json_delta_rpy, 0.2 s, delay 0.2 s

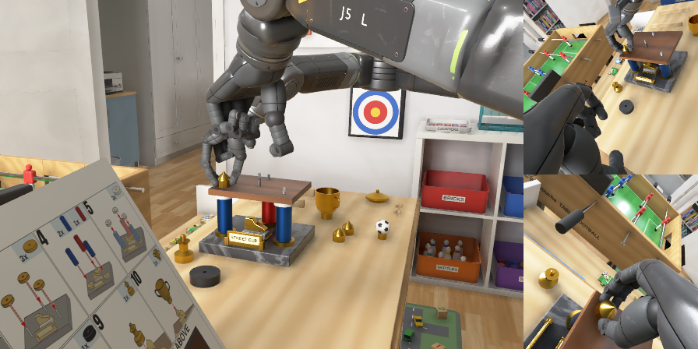R 629 -294 884, 0 0 -100, 95 -31 0, 16, tips 13 31 124, 25 62 125, 6 61 124, -10 41 57, -21 41 51. L 568 25 1000, -12 -7 -99, -49 87 0, 28, tips 16 -17 107, 16 -76 108, 6 -44 74, -10 -40 66, -21 -39 60. Base. Camera 596 604 1125, -4 -97 -25, -100 5 0

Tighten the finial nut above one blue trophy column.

{"right": {"position": {"x": -0.1, "y": -0.6, "z": 1.0}, "rotation": {"roll": -0.1, "pitch": -0.2, "yaw": -21.5}, "grip": 0.01, "thumb": {"thumb_x": -0.1, "thumb_y": -1.2, "thumb_z": 1.0}, "index": {"index_x": -0.6, "index_y": 1.0, "index_z": 0.2}, "middle": {"middle_x": 0.6, "middle_y": 1.5, "middle_z": 0.2}}}
